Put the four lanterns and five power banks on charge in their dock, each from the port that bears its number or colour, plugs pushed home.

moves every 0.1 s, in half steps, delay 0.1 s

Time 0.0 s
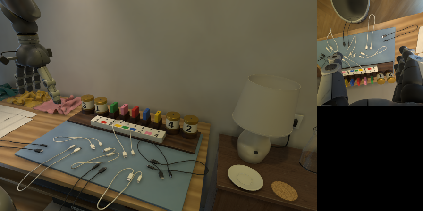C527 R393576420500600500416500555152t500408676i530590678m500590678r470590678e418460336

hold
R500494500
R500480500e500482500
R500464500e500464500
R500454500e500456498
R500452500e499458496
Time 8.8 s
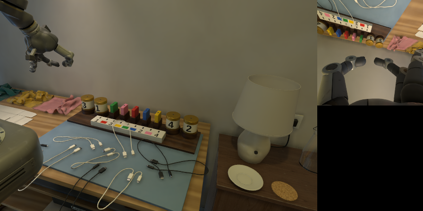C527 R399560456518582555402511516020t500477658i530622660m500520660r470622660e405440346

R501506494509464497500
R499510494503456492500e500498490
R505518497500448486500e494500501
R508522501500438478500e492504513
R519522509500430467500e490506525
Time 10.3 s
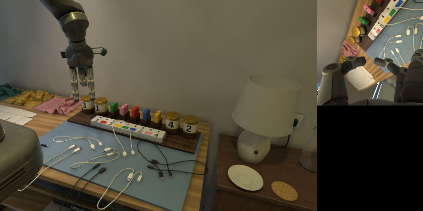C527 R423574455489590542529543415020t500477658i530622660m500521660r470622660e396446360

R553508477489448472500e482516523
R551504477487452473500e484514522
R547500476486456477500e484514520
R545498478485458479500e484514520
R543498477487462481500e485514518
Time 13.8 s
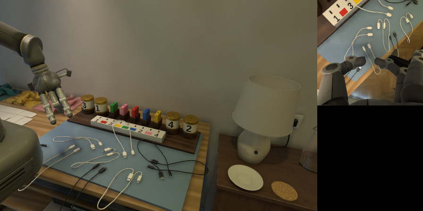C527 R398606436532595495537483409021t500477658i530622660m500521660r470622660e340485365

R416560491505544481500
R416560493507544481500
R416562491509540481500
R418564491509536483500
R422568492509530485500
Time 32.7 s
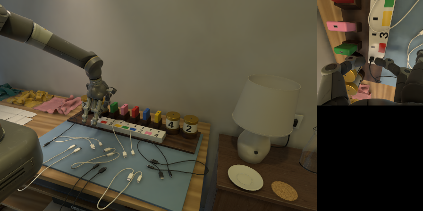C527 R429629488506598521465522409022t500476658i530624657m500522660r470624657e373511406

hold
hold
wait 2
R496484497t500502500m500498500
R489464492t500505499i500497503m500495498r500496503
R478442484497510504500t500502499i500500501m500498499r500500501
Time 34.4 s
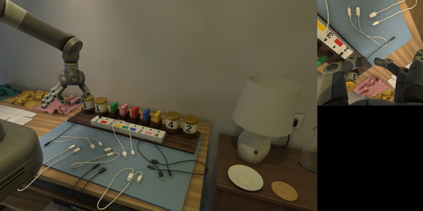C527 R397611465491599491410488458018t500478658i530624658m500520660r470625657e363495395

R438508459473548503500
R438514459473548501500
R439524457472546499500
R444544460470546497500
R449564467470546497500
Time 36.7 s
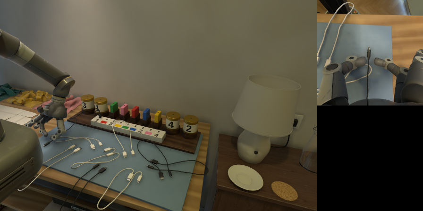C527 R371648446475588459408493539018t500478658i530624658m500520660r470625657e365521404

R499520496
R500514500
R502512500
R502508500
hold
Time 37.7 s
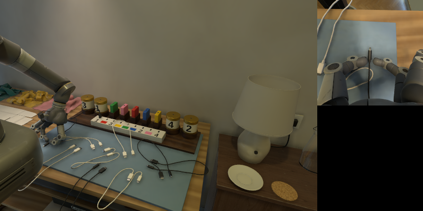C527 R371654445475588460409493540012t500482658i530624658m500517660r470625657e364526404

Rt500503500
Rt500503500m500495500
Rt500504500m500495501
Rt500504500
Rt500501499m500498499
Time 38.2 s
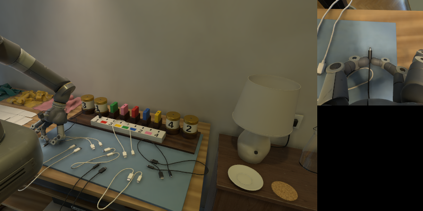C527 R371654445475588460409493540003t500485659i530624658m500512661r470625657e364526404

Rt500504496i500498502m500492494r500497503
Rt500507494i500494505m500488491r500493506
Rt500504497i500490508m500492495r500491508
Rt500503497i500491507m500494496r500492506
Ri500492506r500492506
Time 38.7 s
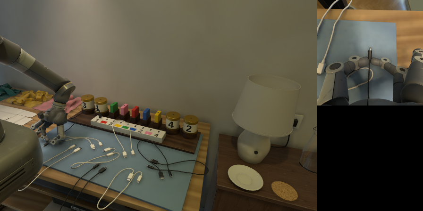C527 R371654445475588460409493540003t500485658i530616664m500511660r470618663e364526404

Rt500504498i500492505r500493505
Ri500492505r500497502
Ri500493504
R500498500t500505497i500493504m500493496
R500488498t500506497i500494503m500491495
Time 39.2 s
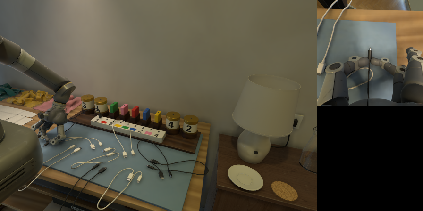C527 R371654445475588460409493540003t500485658i530605671m500511660r470606671e364526404

R500478498i500494503
R500466500t500504498i500495502m500494497r500502499
R500462500i500495502
R500462500i500496502
R500468500
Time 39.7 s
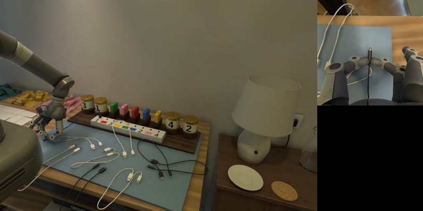C527 R371646445475588460409493540003t500485658i530596675m500511660r470607671e363520403

R500476500
R500486498
R500492500
hold
hold
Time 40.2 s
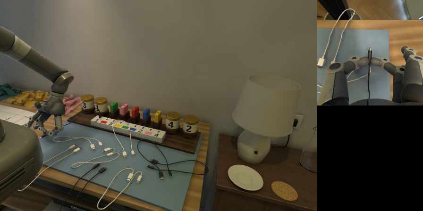C527 R371641445475588460409493540003t500485658i530595676m500511660r470607671e363516402

hold
R504482503504496503500
R507462505508490503500
R508440510511482504500
R512428512513478506500
R517426517515474507500m500493496
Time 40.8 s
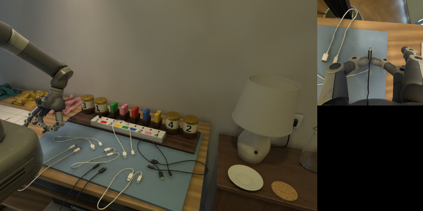C527 R372633446476590463406488533003t500485658i530595677m500511660r470607671e362509400

R522430522517470507500t500505497m500492495
R525442529519470507500t500506496m500491494
R531454534517470505500t500507496m500489494e503478492
R536466537517470505500m500488493
R537476541517470505500t500509495m500487492
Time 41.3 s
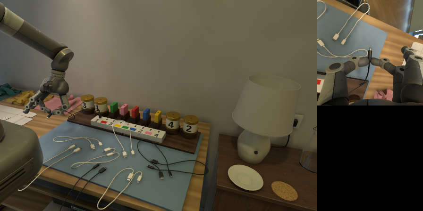C527 R379616453479594472402479503003t500485658i530595677m500511660r470607671e363497396

R539484542518470503500
R537490541518470501500m500486492
R537496541518470501500
R537496541518468501500
R539496542516468501500
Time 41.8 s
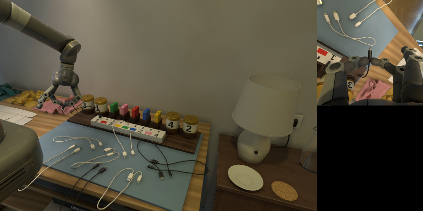C527 R389612465482597482407478470003t500485658i530595677m500511660r470607671e367497398

R539494542516470501500
R537496541516470501500
R537496541518468499500
R539496542517468497500
R541494544517470497500
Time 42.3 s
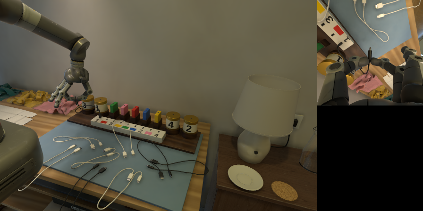C527 R400611477485599492422484440003t500485658i530595677m500511660r470607671e373499402

R541496544517470497500
R543496546517468497500e518518513
R546494549515468495500
R547496553515468495500
R554504560515468495500
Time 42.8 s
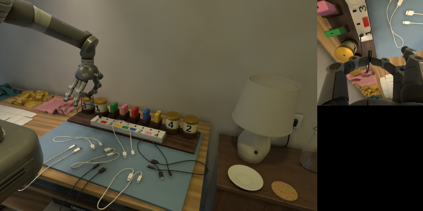C527 R412610491490599503444496418003t500485658i530595677m500511660r470607671e379504406

R560518564515470495500
R553544558511480496500
R541566546507488497500
R524562525
R509542508504500499500
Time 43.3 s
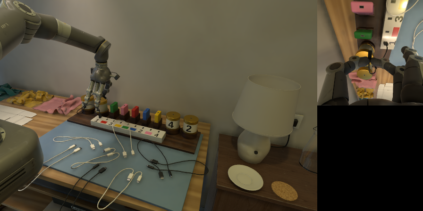C527 R426618507492599510465507407003t500485658i530595677m500511660r470607671e394517414

R500526500
R503516496t500508495m500488493
R511510496t500505497i500499500m500492496
R519504493m500493496
R524498490
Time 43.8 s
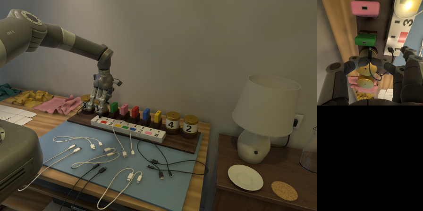C527 R428626507493599512465509407003t500485658i530594677m500511660r470607671e395522415

R524494490
R520496491i500501500
R515498495
R507498497
R502496498
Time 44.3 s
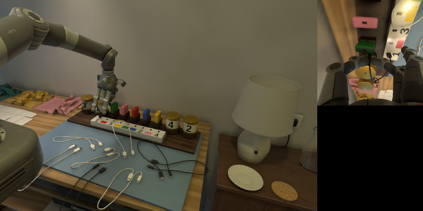C527 R433625505492599512465509407003t500485658i530595676m500511660r470607671e397521415

R498484500
R498470500
R496462501
R495458503500502502500
R489460506499512504500
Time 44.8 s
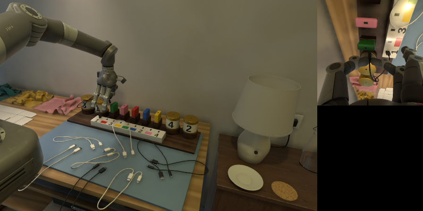C527 R433620505493599512465509407003t500485658i530595677m500511660r470607671e396517414

R482466509501524506500
R477478514501528508500t500503499m500495499
R475488514500530510500t500504498m500494497
R475496516500530510500t500505498m500493497
R473498515500530510500t500507497m500491495
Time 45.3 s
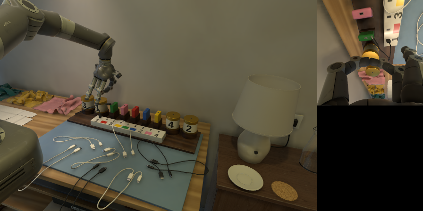C527 R428612508489598514446506416000t500488657i530595677m500507658r470607671e396513413

R471500515500530510500t500507496m500490494
R471502517501528508500t500506497i500497501m500491496r500499501
R470508519501522506500t500502499i500493503m500497499r500495503
R477508514501512504500t500499500i500497501m500501501r500499501
R489504504i500507497r500505496
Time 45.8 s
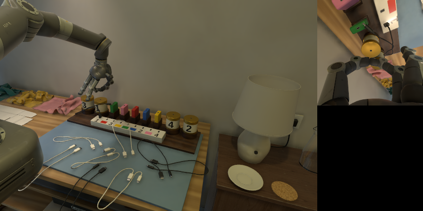C527 R420612513485597518425501434000t500489657i530592678m500507658r470605672e394514413

Ri500513493r500510493
Ri500514493r500511492
Ri500511494r500511492
R500500500t500502499i500508495m500497499r500510493
Rt500505497i500503498m500492495r500508495
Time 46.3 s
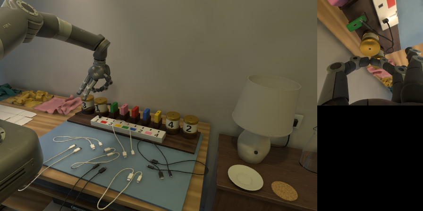C527 R419613514485597519424501435000t500487657i530605671m500508659r470608670e394515413

Rt500504498i500492505m500494497r500499500
Rt500501500i500492505m500501500r500495503
Rt500500501i500495503
Rt500499500i500502499r500497502
R505502493502490490500t500498500i500507496m500502500r500501499
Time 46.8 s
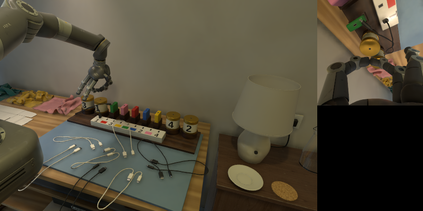C527 R418613514485597519424501435000t500488657i530601673m500508659r470609669e394515413

R511506484504478480500t500494500i500515490m500507501r500509493
R510506479505470474500t500491501i500516489m500511501r500514489
R509506481505466470500t500492500i500515488m500510501r500514489
R509506483504466468500i500510492
R507506483500466467500i500506495
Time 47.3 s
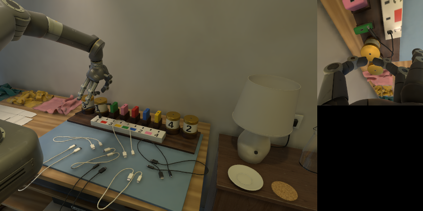C527 R421614510498598521441516421015t500480658i530619662m500518660r470620660e384513411

R507506485498468467500t500499500m500501500
R509506485498468467500m500499500
R509506485495468469500m500499500
R507506483495468469500
R509506483493468468500
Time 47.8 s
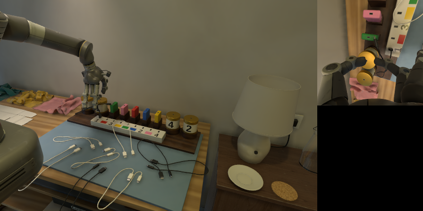C527 R424616506521595522477527406019t500478657i530625657m500520660r470624657e370517406

R509508481491470468500
R509508483492476474500
R509506485493482481500
R506504491496490489500
hold
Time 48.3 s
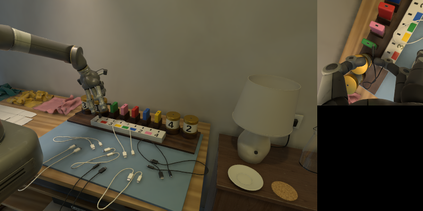C527 R427617501539589524509522403019t500478657i530625657m500520660r470624657e359523401

hold
hold
hold
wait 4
R506512499502504498500
R514524500504508499500
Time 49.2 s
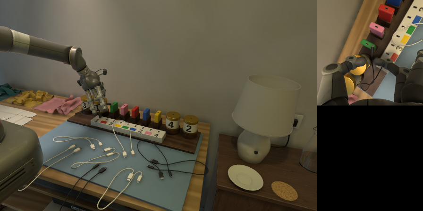C527 R427618501540588524510522403019t500478657i530625657m500520660r470624657e359523401

R514532502504510499500
R514530502504510499500
R510526500502506498500
R504518501
R500516500
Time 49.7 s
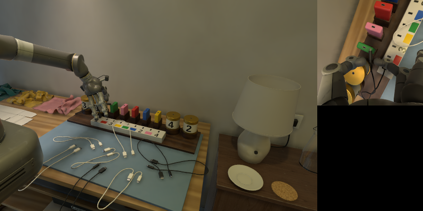C527 R430626501543587524503525403019t500478657i530625657m500520660r470624657e360530402

R500514500
hold
R502500498
hold
hold
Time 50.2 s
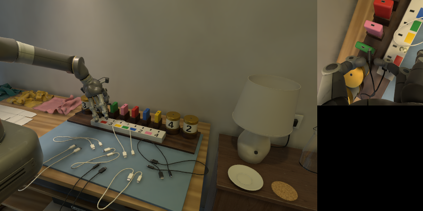C527 R431628501543587524503525403019t500478657i530625657m500520660r470624657e360532402

hold
R500500500t500505500m500495500
hold
Rm500495500
Rt500504500m500495500
Rm500495500
Rt500503500m500495500
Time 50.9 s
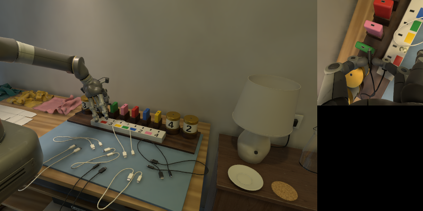C527 R431628501543587524503525403008t500482658i530625657m500514660r470624657e360532402

Rt500500499m500498498
Rt500501498i500496504m500496497r500496503
Rt500503498i500493506m500495497r500494505
Rt500504498i500493506r500494505
Rt500505498m500494498r500495504
